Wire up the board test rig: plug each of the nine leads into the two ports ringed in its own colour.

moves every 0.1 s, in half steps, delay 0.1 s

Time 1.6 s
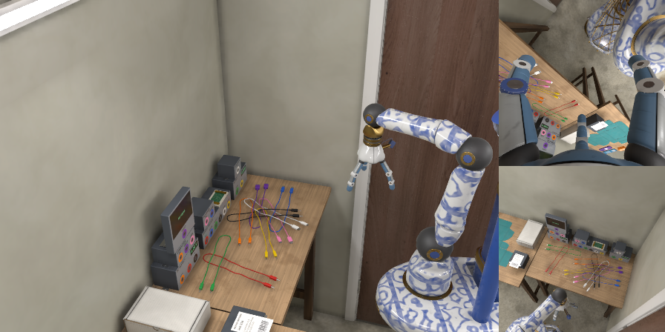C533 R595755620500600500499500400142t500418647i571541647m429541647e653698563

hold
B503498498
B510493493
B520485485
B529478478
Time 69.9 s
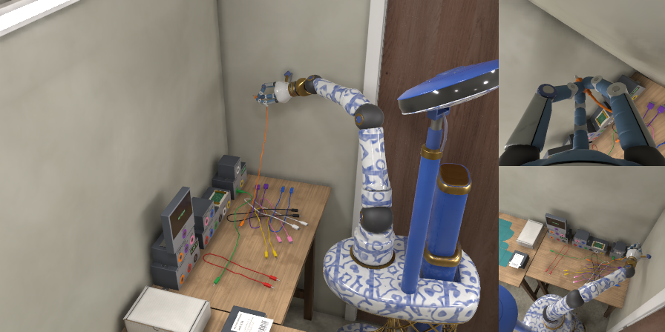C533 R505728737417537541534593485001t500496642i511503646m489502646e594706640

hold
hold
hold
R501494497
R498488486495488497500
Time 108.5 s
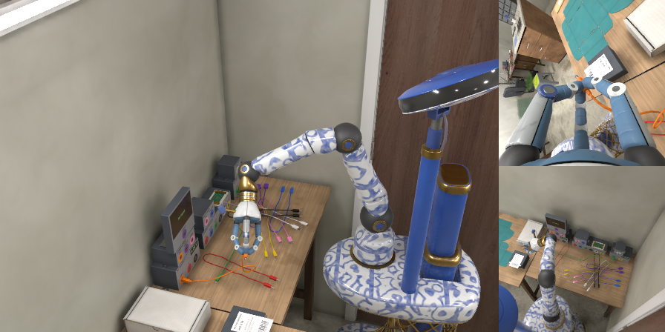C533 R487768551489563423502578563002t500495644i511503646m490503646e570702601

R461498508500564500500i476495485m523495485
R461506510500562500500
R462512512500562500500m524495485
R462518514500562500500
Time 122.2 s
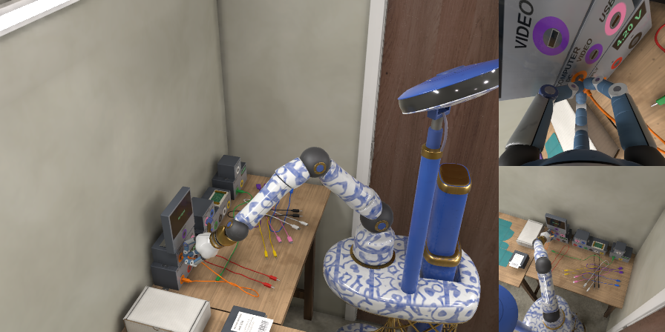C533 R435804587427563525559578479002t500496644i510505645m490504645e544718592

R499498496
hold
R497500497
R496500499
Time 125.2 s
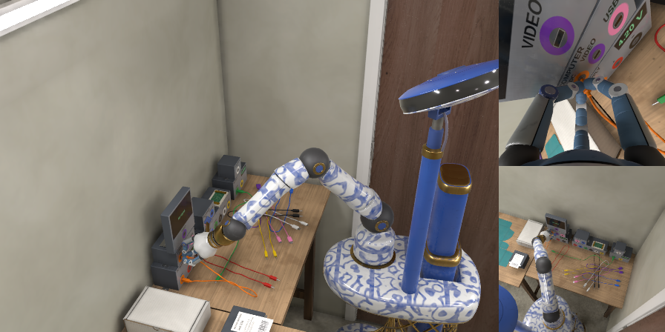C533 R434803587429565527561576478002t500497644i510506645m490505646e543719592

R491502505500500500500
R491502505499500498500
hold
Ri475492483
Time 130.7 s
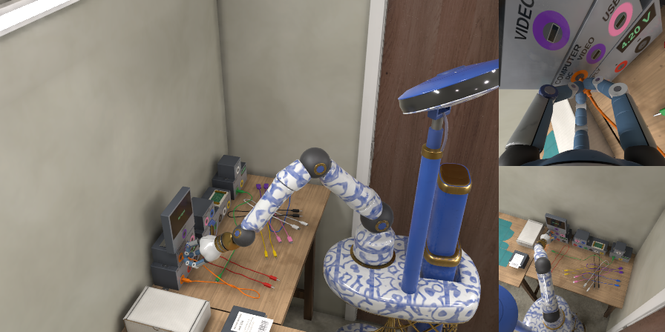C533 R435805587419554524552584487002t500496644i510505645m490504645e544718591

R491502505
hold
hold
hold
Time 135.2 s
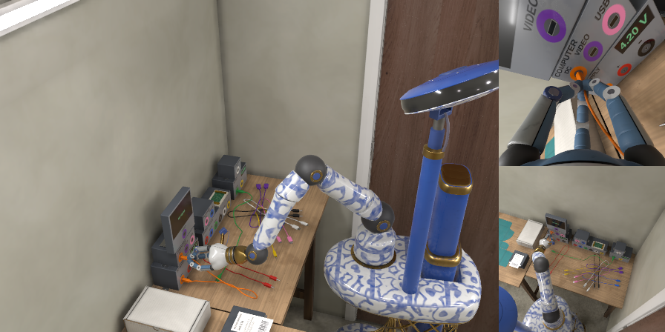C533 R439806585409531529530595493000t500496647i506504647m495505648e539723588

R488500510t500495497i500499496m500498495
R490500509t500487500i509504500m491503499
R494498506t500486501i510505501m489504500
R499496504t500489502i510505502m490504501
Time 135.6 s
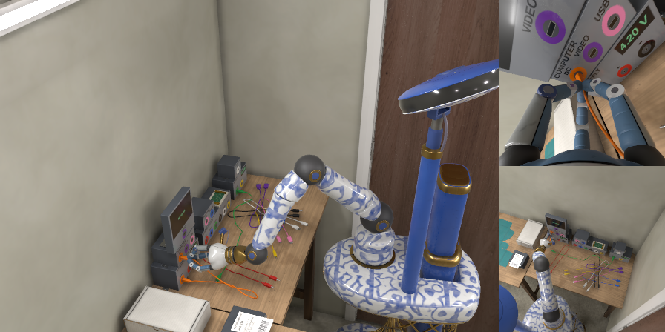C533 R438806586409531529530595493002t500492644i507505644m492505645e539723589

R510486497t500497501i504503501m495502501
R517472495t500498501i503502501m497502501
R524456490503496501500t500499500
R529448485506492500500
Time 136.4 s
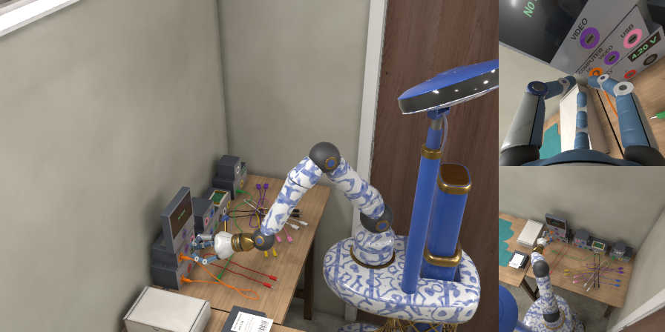C533 R444791582408534521537593509023t500481646i517510647m483510647e553711591

R507480502522454464500
R511494509518452465500
R515506514512450467500
R519516519509448468500
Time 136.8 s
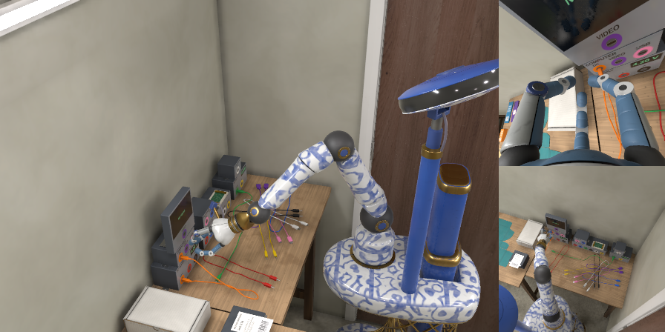C533 R446787581416555501551577538023t500481646i517510647m483510647e563705595

R522526524503446470500
R526534529500442473500
R527544533493442477500
R530552535489442478500
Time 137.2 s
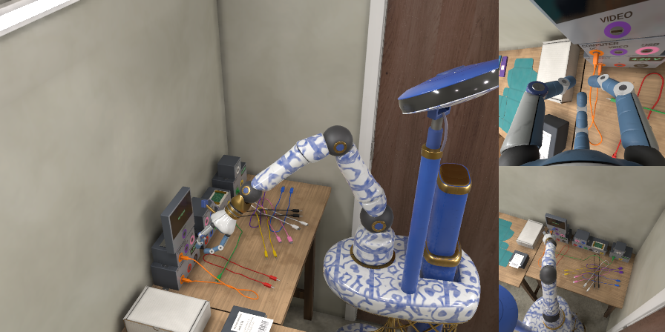C533 R451792585435571475547564560023t500481646i517510647m483510647e561705604

R534566542483442480500
R537578545480444483500
R534578540481450485500
R526574528484460488500
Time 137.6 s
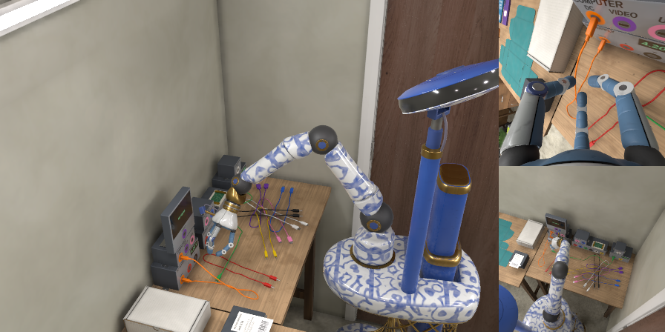C533 R459805592461575446529566570023t500481646i517510647m483510647e551714619

R517564515488474489500
R511552507495486491500
R506536500
R503524497501498497500
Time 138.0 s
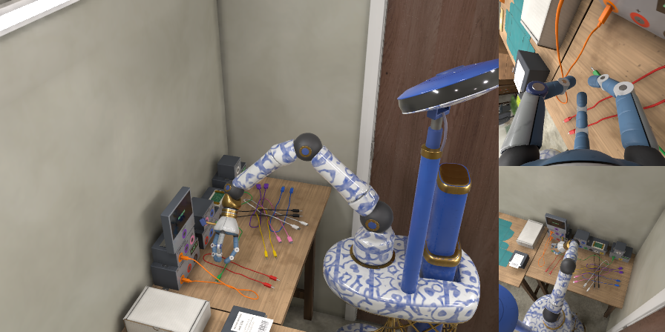C533 R464818596480572433520570569023t500481646i517510647m483510647e541725627

R501512497
R499506498
hold
hold
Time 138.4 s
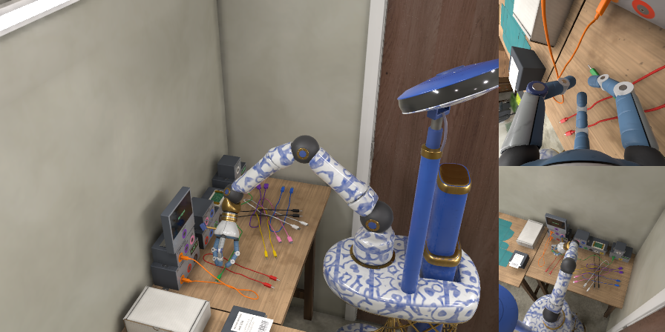C533 R464822595481572434520569569023t500481646i517510647m483510647e540727628

hold
R494516500496508501500
R489532497492518502500
R484540497489522504500
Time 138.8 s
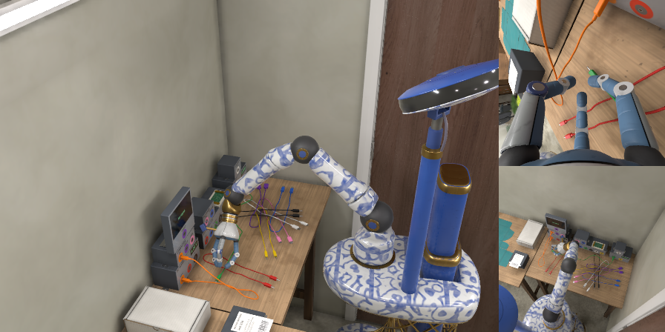C533 R464823595480572433521570569023t500481646i517510647m483510647e539728628

R486536496490522503500
R490530495494514502500
R496524493
R499518496
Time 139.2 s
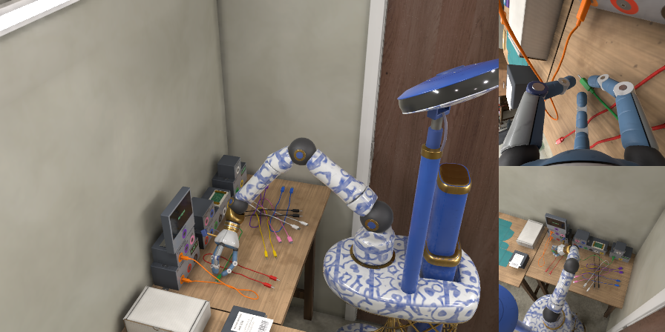C533 R460831594469567432528574560023t500481646i517510647m483510647e538732632

R499512498
R500506500
R500502500
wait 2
R500504500t500505500i495498500m505498500
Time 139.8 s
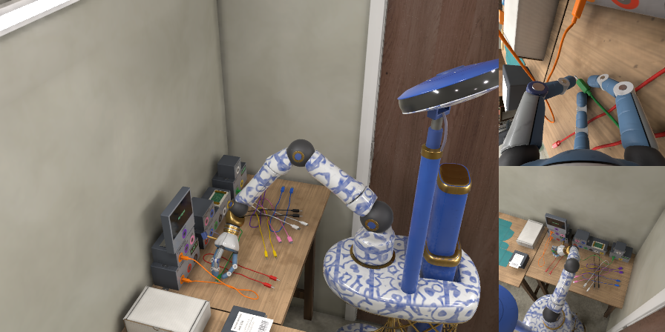C533 R460833593469567432528574561023t500481646i517509647m483510647e537734633

R500506500
R500508500i495498500m505498500
Rt500505500i495499500m505498500
R500506500t500505500i495499500m505499500
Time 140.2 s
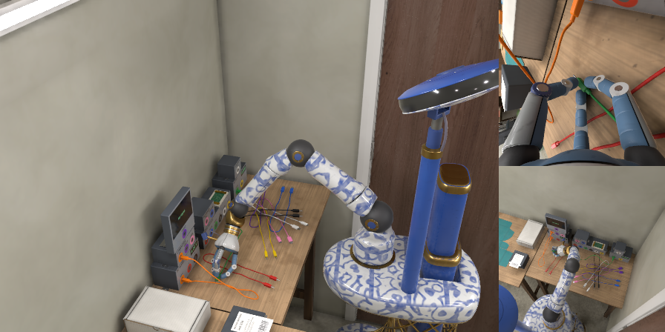C533 R460834594469567432528574561012t500485646i513505646m487505646e536734633

Ri499502500m500502500
R499506498t500505500i500503500m500503500
Rt500505500
Rt500502499i496501499m505501499
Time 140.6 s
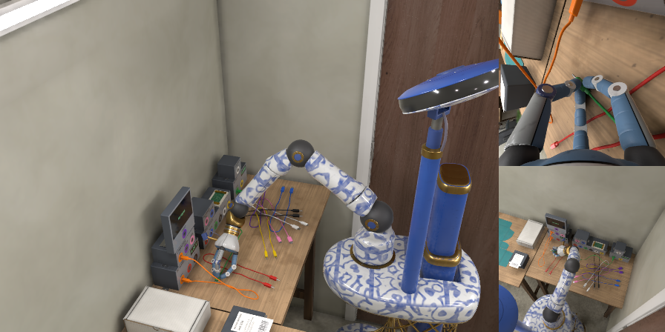C533 R460834594469567432528574561007t500491647i512504646m488504646e536734633

Rt500507495i487496494m512496494
Rt500512492i480492489m519492489
Rt500514491i479491487m521491487
R500496500
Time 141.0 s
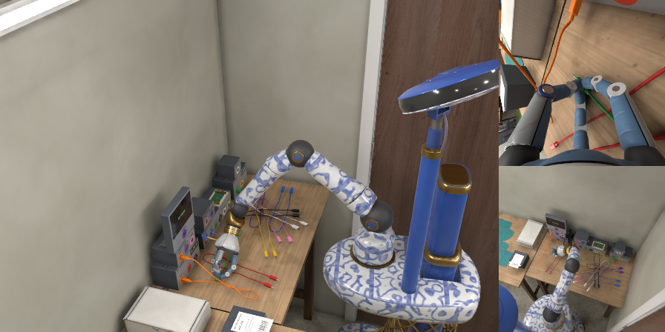C533 R460835593469567432528574560004t500493645i510502645m489503646e536735633

R500488500t500512493i480493488
R501480502t500510494m521492487
R502472506t500509495i479492487
R502470508
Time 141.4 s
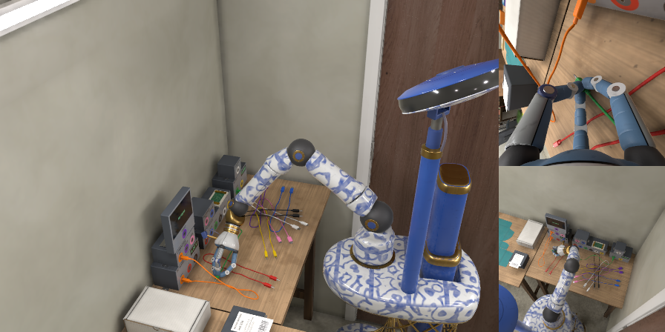C533 R460832594469567432528574561002t500496643i510503645m489503646e537733633

R504470507
R504476505
R501482504
hold
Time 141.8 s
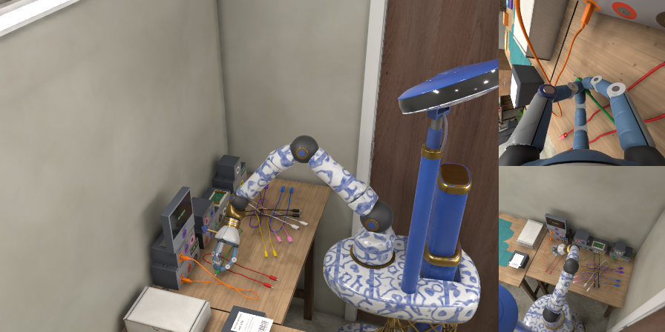C533 R461826595469567433528574561002t500495644i510503645m489503646e540729632

R500496500t500508496i478493487m522492487
R500498500
hold
Rt500507496i478493486m523492486
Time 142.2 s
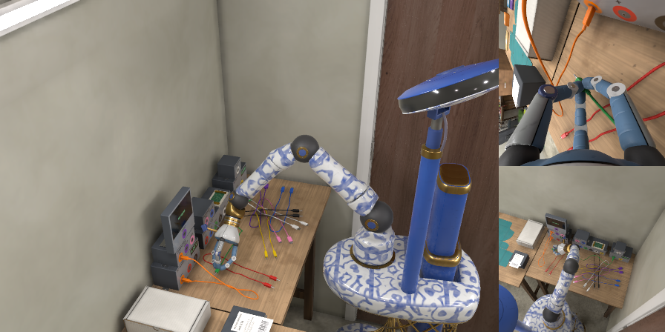C533 R461825595469567432528574561002t500496644i510503646m489503646e540729631

hold
R501498502
R501490502502508499500
R501480502504516499500
R501474504507528496500m523493485
R500472506508538493500
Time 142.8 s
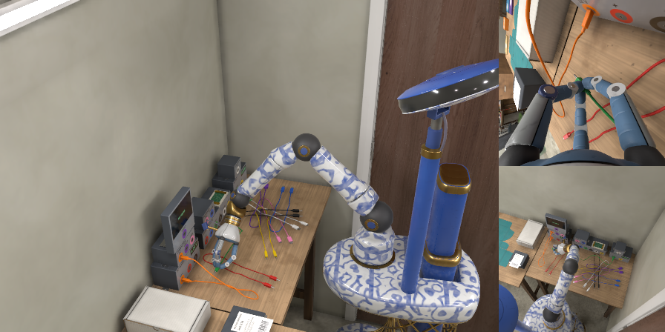C533 R461823596466568435532573560002t500496644i510503646m489503646e542726630

R499470509512546492500
R497470509512552490500i477494486m523493486
R497472511511556488500
R499474517509558489500
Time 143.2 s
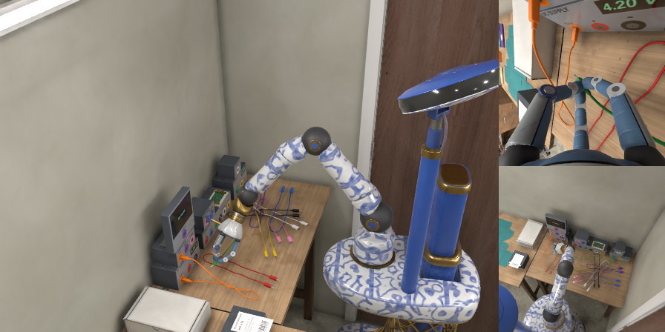C533 R460818598452574453553567551002t500496644i510503646m489504646e549716622

R500476525506558492500t500506497m523494486
R502478533505558496500i477495486
R505482542502558499500
R506484551501560502500
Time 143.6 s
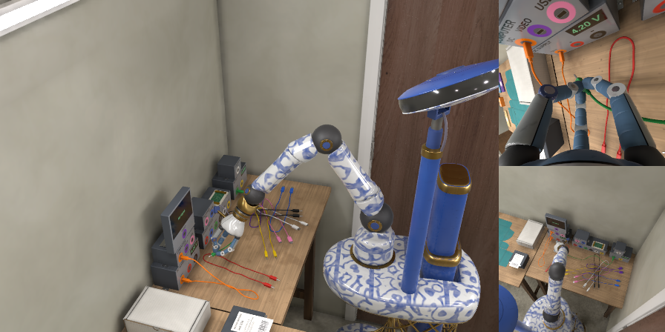C533 R460813604442578479574562527002t500496644i510503646m489504646e556709612

R508488558499560504500
R510492566502558508500t500505497
R516498577503558510500m524494485
R518504589502556512500e505502542
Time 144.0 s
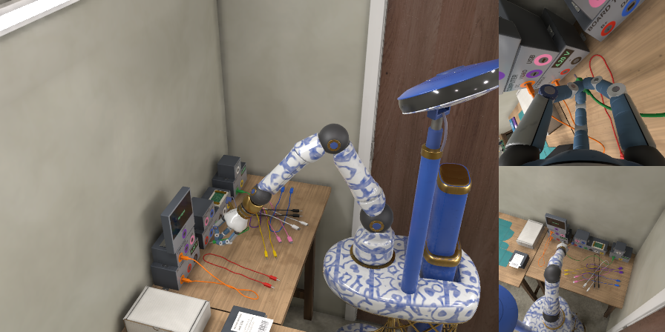C533 R461810616435576505576565494002t500496644i510503646m489504646e561706608

R523516598499550511500e498508553
R526530603497540511500e493514557
R531546604497526511500i476495485e491522572
R531554597499512511500t500504498e496532592
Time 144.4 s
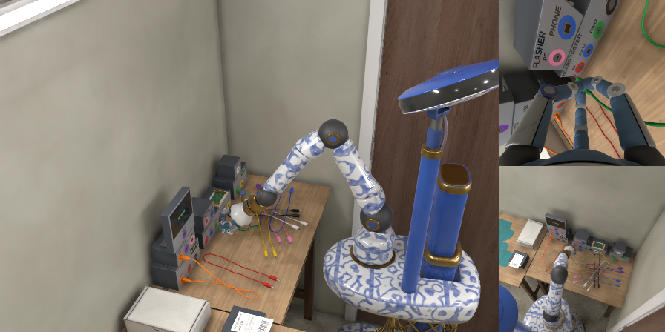C533 R465812634435572526565570471002t500496644i510503646m489504646e561708618

R525556580504496511500
R514554558511482513500
R497544537512480511500
R484534522509484508500
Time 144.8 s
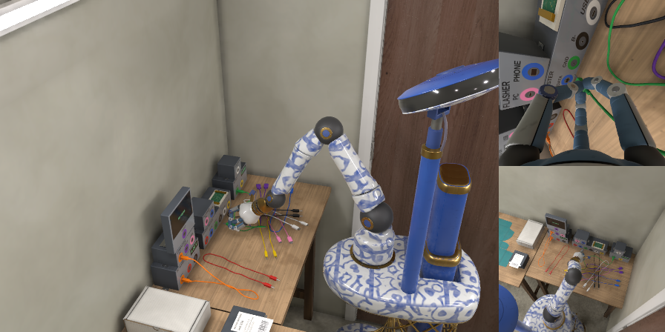C533 R471824653430565530558576471002t500495644i510504646m489504646e560716638

R479522513506490505500
R483512507
R491504505
R494502502t500503499
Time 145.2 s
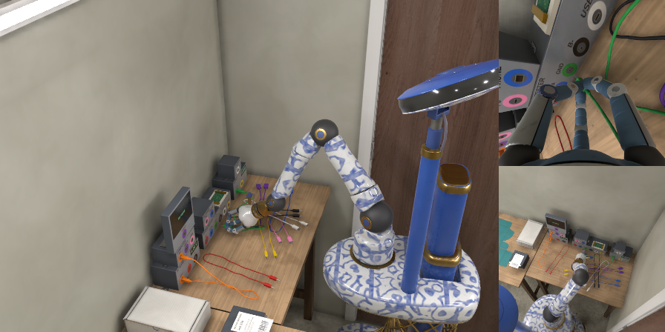C533 R468829657425561527557579479002t500495644i510504646m489504646e558723646

hold
Rm525494484
hold
hold
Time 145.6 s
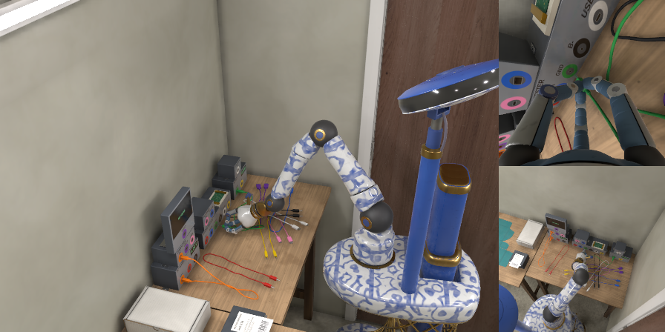C533 R467829657425561527557579479002t500495645i510503646m489504646e558723647

R497500499501502504500i475495484
R493500498502504506500
R489500499502504508500
R491500499502504506500
R494500500501504504500
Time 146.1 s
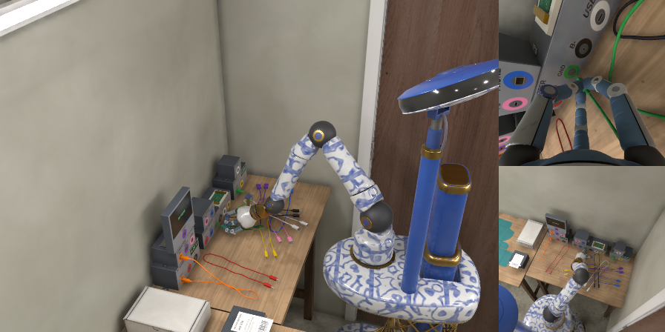C533 R466829657424558529554581479002t500495645i510504646m489504646e556725647

Rt500503498
hold
hold
R498500501
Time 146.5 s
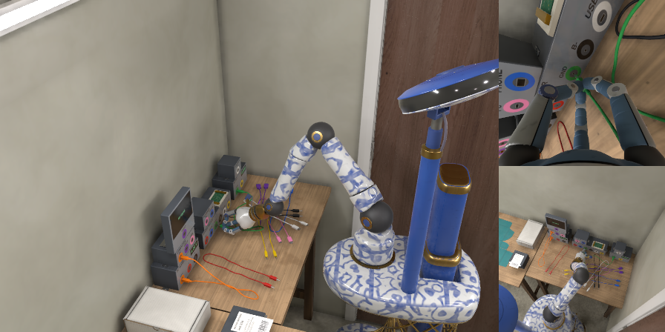C533 R465829657423557530552582478002t500495644i510503646m489504646e555725647

R494500502500498500500t500502499
R492500502
R490500503
R490500501m526495484
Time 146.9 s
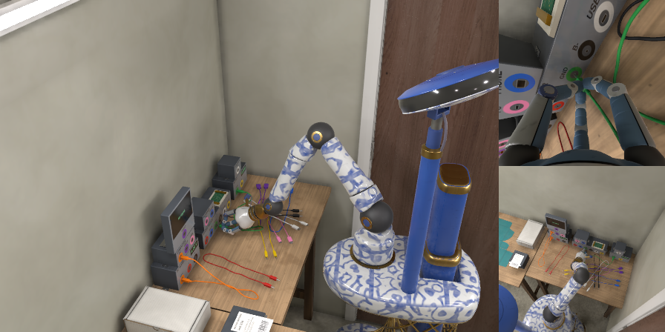C533 R464829657423557530552582478002t500495644i510503646m489504646e555726647

R490498503
R490498503
hold
hold
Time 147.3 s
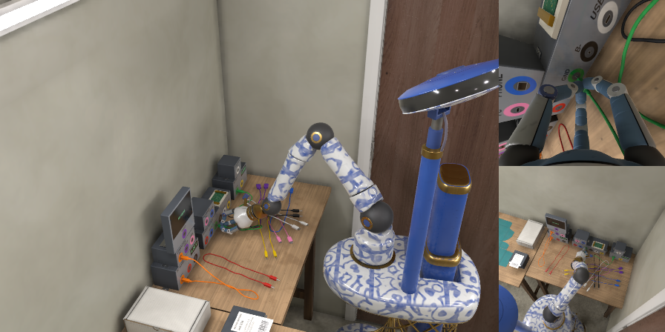C533 R462829658423557530553582479002t500495644i510504646m489504646e554726647

R493500504500500500500i475495484
hold
R492502502m526494483
hold
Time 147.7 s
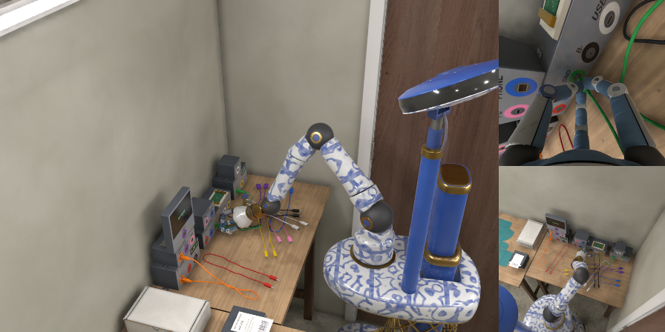C533 R462829658423557529553582479002t500495644i510504646m489505646e554726647

R494500502
R493500504
R493500504
R493500504
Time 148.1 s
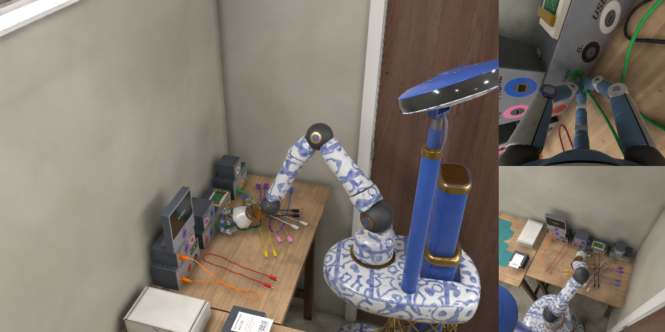C533 R461829658423557529553582478002t500496644i510504645m490505646e554726647

R490500503
hold
hold
R493500504
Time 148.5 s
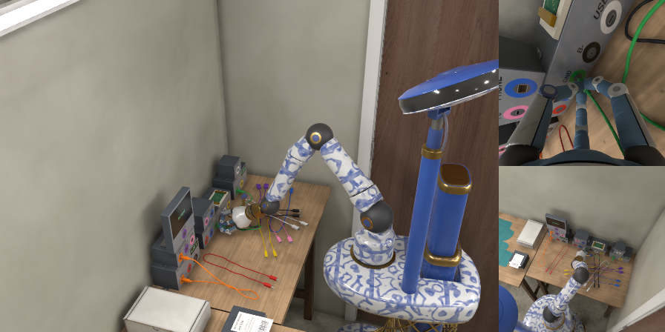C533 R461829658423557529553582478002t500496644i510504645m489505646e554726647

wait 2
R495500504t500509495i465488471m536486469
R497500503t500511493i468488474m532485473
R499500503t500503498i488496493m513495493
Rt500498501i501501501m500501501
R498500501m499502500
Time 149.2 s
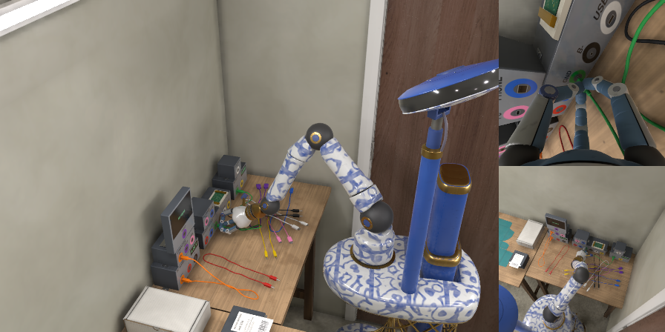C533 R461829658423557529553582479001t500497643i510504645m489504645e554726647

R500502500t500497500i501501500m499502500
R506506500502500508500t500496500i501501499m499501499
R514508498504500513500t500492501i504503500m496503500
R518508496505500517500t500491502i505505500m496504500
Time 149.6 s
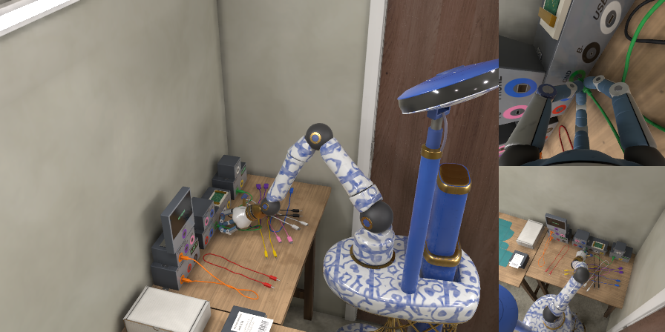C533 R462830658422555530551583479007t500494644i512505646m487506646e554727648

R518508496508498518500t500495502i501502501m499502501
R518510496508498518500i498500501m502500501
R518508496505500517500t500499501m503498501
R511504496502500512500
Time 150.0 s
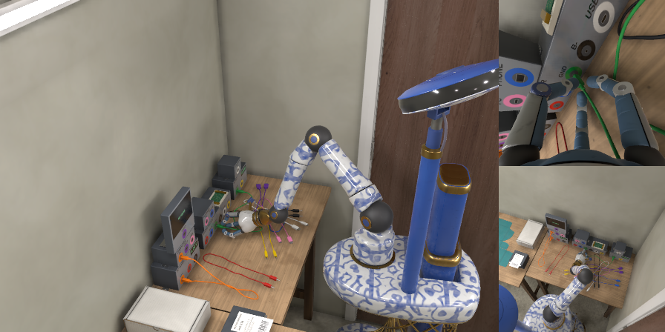C533 R465831657416544532541590484017t500486646i515508646m484509647e554733654

hold
R500500500
Rt500502501i497499500m503498500
Rt500504501i495498500m505497500
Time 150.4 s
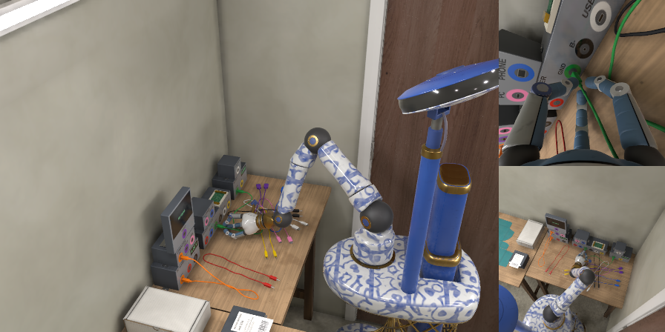C533 R466832657414539532536592485014t500486646i513507647m487507647e554736656

Rt500505500m505497499
Rt500506500i495497500m506497500
Rt500506500i495497500m506497500
Rt500506500i495497500
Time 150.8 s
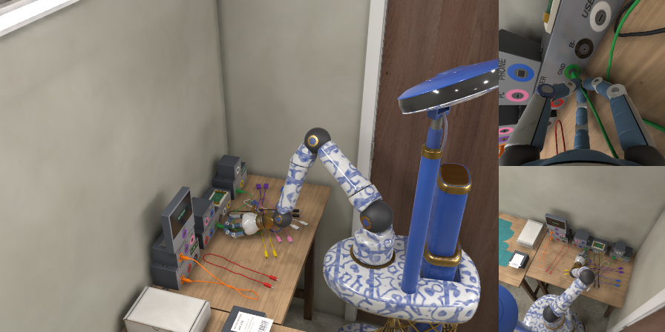C533 R466832657414539532536592485004t500490647i509505647m491505647e554736656

Rt500507499i494497499m502498499
Rt500505498i493496498
Rt500511494i489493493m513492492
Rt500524484i473483478m530482477
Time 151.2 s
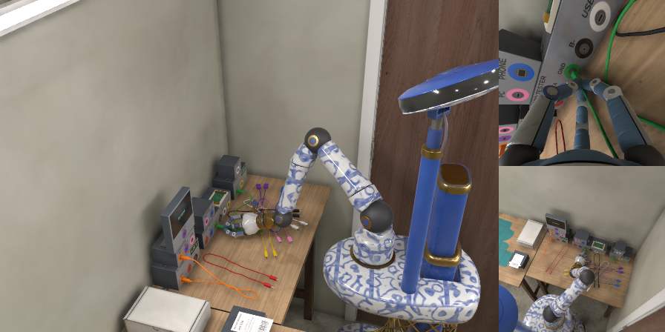C533 R467832657414539532536592485002t500492649i506505648m491506649e554736656

Rt500535473i462477459m542476458
Rt500533476i464478464m539478463
Rt500529480i468481471m535480470
Rt500525484i472483477m531483476
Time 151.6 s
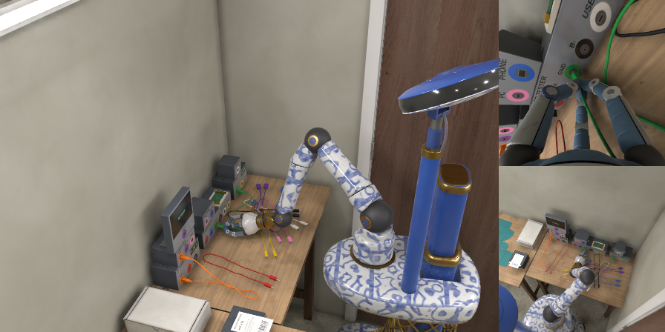C533 R467831657414539532536592485000t500493648i505504647m492504648e554736656

Rt500521487i477486482m526485481
Rt500517490i482488487m521488486
R498500501t500513493i487491491m516491490
R496498501t500510495i491494494m512493494
R494496502
R490496503m512493494
R485498505t500511495i489493494m513493493
R481498506t500512494i488492493m514492492
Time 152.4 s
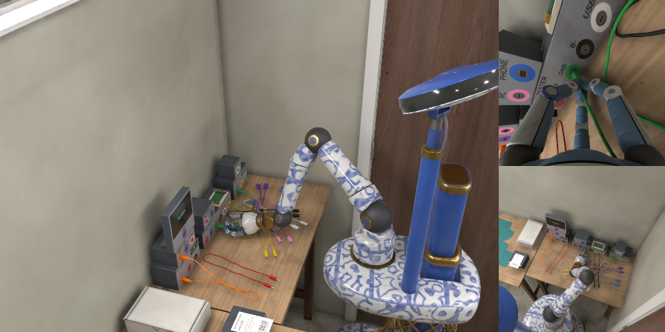C533 R466831657414539532536592485000t500492648i506504648m492505648e554735656

R479500507i487491492m515491491
R475500508t500512494i486490491m516490491
R473498508t500513493i485489490m517489489
R473498508m518488489
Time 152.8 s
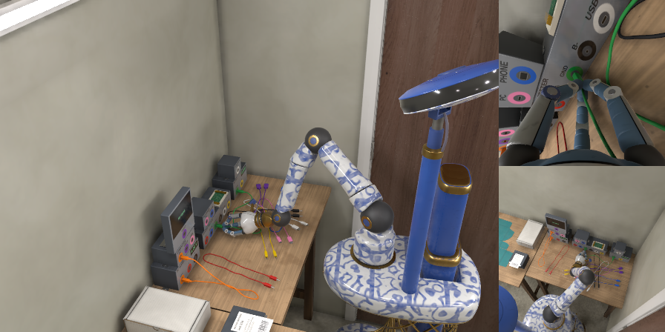C533 R465831657414539532536592485000t500494647i506506648m492506648e553736656

R471498509t500513493i484488489m519487488
R472500511t500513493i484489489m520486488
R474502510t500513493i483488488m521485487
Rt500513492i482487487m522484486
